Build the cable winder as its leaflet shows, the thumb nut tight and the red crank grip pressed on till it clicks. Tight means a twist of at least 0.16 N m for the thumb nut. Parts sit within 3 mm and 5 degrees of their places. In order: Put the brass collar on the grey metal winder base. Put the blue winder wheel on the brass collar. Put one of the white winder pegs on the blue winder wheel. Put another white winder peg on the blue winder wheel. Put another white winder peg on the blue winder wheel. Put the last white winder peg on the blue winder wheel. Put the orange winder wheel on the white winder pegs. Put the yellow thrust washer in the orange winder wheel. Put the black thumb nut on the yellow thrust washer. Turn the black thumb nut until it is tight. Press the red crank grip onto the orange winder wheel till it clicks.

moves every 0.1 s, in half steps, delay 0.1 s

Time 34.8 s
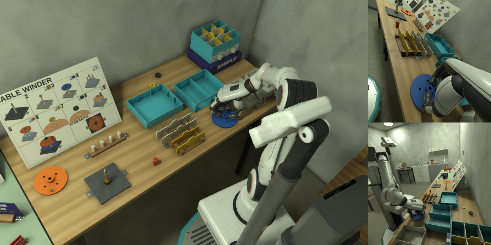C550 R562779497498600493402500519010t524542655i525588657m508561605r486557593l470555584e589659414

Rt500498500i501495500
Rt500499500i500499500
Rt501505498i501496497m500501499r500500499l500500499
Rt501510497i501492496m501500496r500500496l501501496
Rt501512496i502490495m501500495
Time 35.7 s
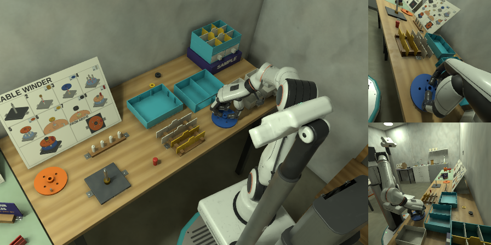C550 R562779497498600493402500519007t525545654i526584656m509562597r486557587l470557578e589659414

R498482500500498500500m500500496r500501496l500501497
R492472498502498500500m500500496r499501496l500501497
R482460499508494502500m500501496r499501497l500501497
R470450496514490503500
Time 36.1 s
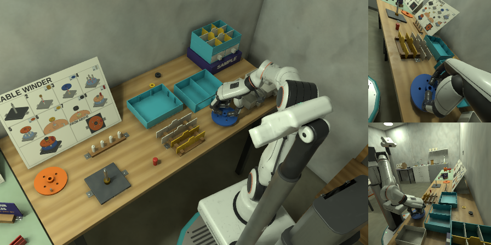C550 R560773497498600496401499516007t525545654i526584656m509562591r486558582l470559574e588658410

R458442496520488504500m500502498r500502498
R446436494523484507500
R439436490525482507500
R429440486527480507500r499502499l500501499
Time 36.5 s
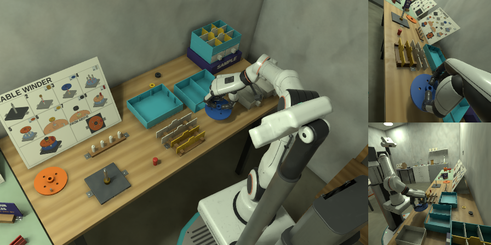C550 R550761497495599510400494506008t525545654i526584656m509564589r486560580l469559573e587657401

R422450481523480507500
R419460476517480507500
R416472470511478506500
R412482461507478505500
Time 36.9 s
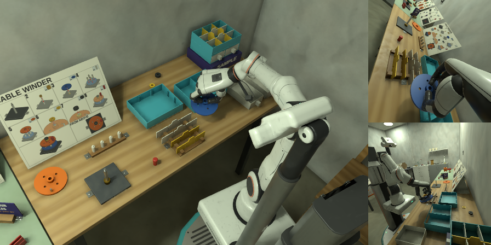C550 R533751493488596524401490490008t525545654i526584656m509564589r485561579l469560572e587656390

R411490452503480505500
R411494444499480504500
R414496437497478504500
R417496433497478504500
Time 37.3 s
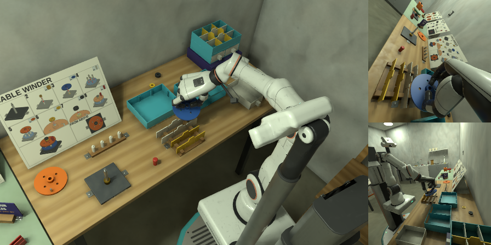C550 R510749479483596524405490472008t525545654i526584656m509564589r485561579l469560572e588656387

R422494430497478504500
R423494426497478506500
R426496421497478504500
R432496418497478504500
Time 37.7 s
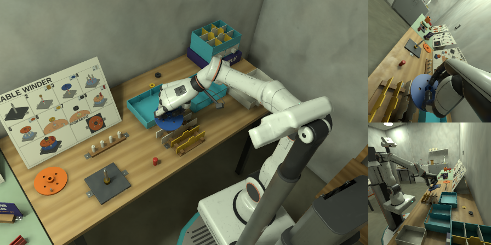C550 R495748465479596520410489459008t525545654i526584656m509564589r485561579l469560572e588656387

R437494417497476504500
R439494413497476504500
R442496411497476504500
R444496412498476502500
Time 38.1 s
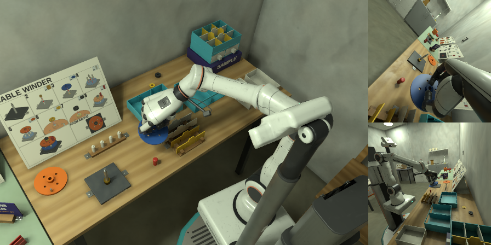C550 R481747445475596516418488444008t525545654i526584656m509564589r485561579l469560572e589656387

R442494411496474499500
R440492419494476497500
R435494426494476491500
R429494433490478486500
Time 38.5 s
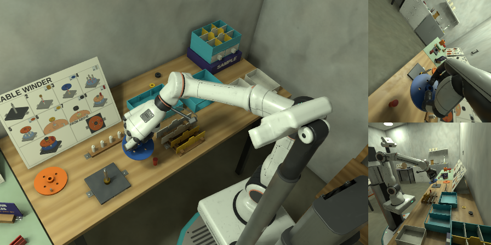C550 R466746424477597510431491428008t525545654i526584656m509564589r485561579l469560572e584656392

R424494441488478479500
R423494446488478477500
R426498453488482475500
R435500459490484478500
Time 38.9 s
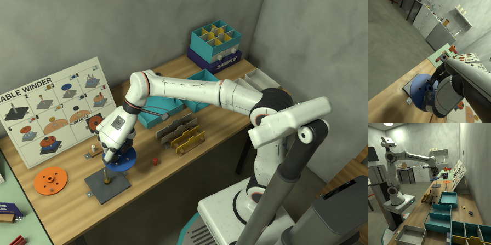C550 R450745411495600500442497418008t525545654i526584656m509564589r485561579l469560572e562660401

R449504468491488482500
R464506477492492488500
R478510486495494493500
R489512492
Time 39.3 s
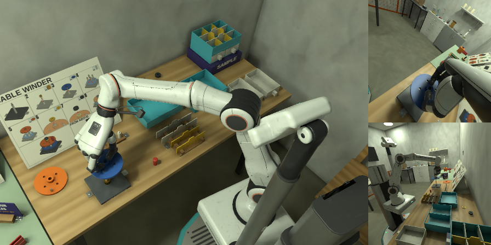C550 R443747405506600496448499414008t525545654i526584656m509564589r485561579l469560572e549666405

R497512495
R502508500
R504504501
R502502500
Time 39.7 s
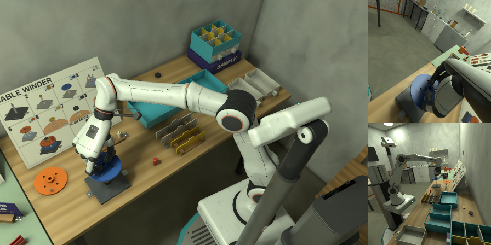C550 R442750404506600495449499414008t525545654i526584656m509564589r485561579l469560572e547667405

hold
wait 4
R504498501
hold
R504496499
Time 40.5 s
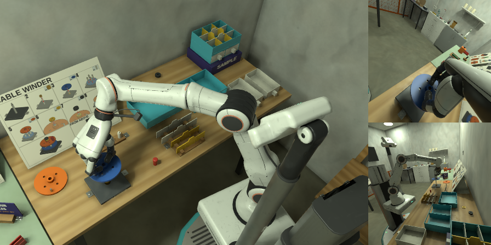C550 R442750404506600495449499414008t525545654i526584656m509564589r485561579l469560572e547667405

hold
hold
R502498500
R502502500
R502506500498498502500
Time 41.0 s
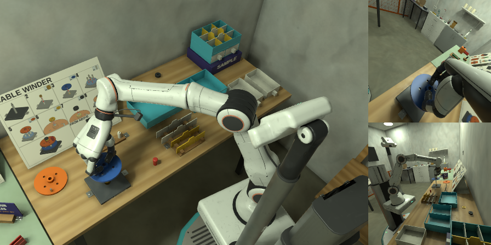C550 R442750404506600496449499414008t525545654i526584656m509564589r485561579l469560572e547667405

R502508500495498503500
R502508500
R502508498
R502508498
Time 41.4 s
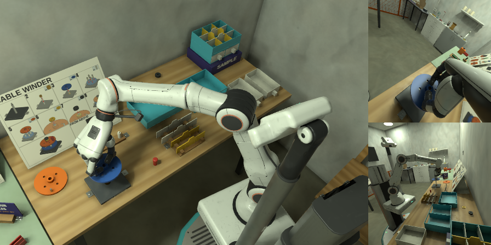C550 R442752404505600493450497414008t525545654i526584656m509564589r485561579l469560572e546667406

R502506498
R502506498
R502506498
R502508500
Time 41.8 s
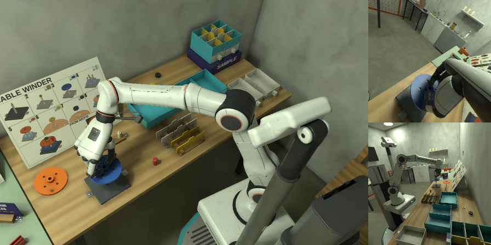C550 R442754404505600493450497414008t525545654i526584656m509564589r485561579l469560572e546668406

R502508500
R502506500
R502506498
R502506498
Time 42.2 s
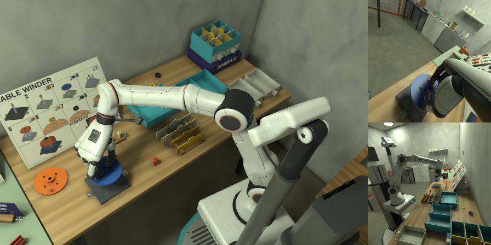C550 R442756404505600494450497414008t525545654i526584656m509564589r485561579l469560572e545668406

R502506498
R502504500
hold
hold
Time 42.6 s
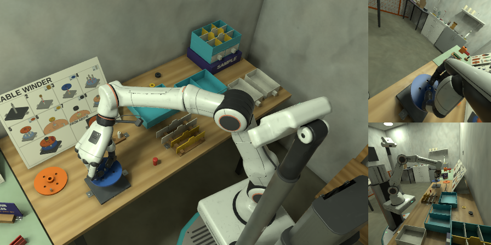C550 R442758404505600494450497414008t525545654i526584656m509564589r485561579l469560572e545668406

hold
R502500498
R502506498
R502514500
R502522500
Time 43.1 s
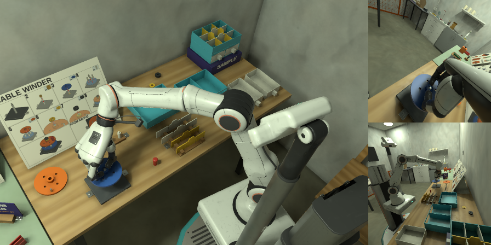C550 R442759404505600494450497414008t525545654i526584656m509564589r485561579l469560572e545668406

R502528500
R502532498
R502532498
R502528500
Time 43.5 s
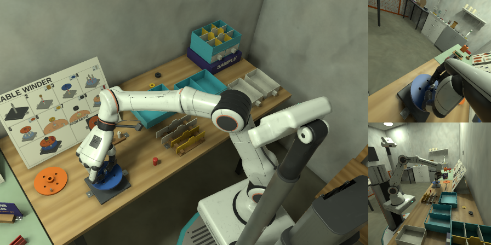C550 R442765404505600493450497414008t525545654i526584656m509564589r485561579l469560572e543669407

R502522500
R502516498
R502510498
R504504499
